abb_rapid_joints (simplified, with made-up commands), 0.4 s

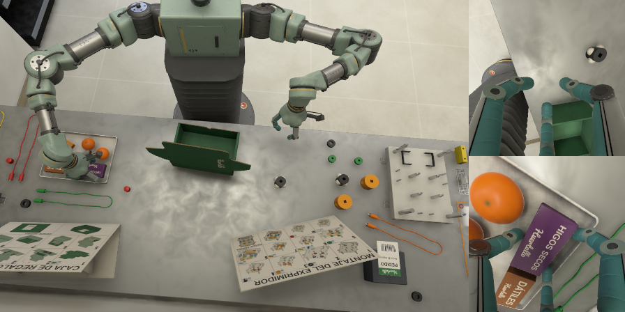R joints 102 56 -119 74 128 -89 48, 538 -461 22, 0 0 -100, 99 -12 0, 80, tips 0 -47 146, 41 24 147, -42 24 147. L joints 116 64 -101 123 134 -108 -72, 416 310 160, 14 -1 -99, 96 26 13, 44, tips 0 30 147, 26 -15 147, -26 -15 147. Torso joints 330. Base. Camera 830 87 1149, -30 2 -95, 1 100 2
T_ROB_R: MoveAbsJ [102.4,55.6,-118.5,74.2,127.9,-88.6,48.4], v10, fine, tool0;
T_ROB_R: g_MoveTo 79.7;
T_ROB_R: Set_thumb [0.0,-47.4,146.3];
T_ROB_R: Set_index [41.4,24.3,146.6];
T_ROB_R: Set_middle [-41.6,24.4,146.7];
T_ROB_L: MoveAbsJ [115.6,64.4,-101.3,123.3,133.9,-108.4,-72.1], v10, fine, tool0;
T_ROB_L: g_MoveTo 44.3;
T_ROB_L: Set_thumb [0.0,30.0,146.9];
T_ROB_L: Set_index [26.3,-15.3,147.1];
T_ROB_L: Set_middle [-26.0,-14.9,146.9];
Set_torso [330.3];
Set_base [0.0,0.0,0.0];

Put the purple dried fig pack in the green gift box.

T_ROB_R: g_MoveTo 68.5;
T_ROB_R: Set_thumb [0.0,-41.7,145.5];
T_ROB_R: Set_index [34.6,20.0,145.7];
T_ROB_R: Set_middle [-34.9,20.3,146.0];
T_ROB_L: g_MoveTo 44.2;
T_ROB_L: Set_thumb [0.0,30.1,146.9];
T_ROB_L: Set_index [26.6,-15.2,147.2];
T_ROB_L: Set_middle [-26.0,-15.0,146.9];
Set_base [0.1,-0.2,0.0];
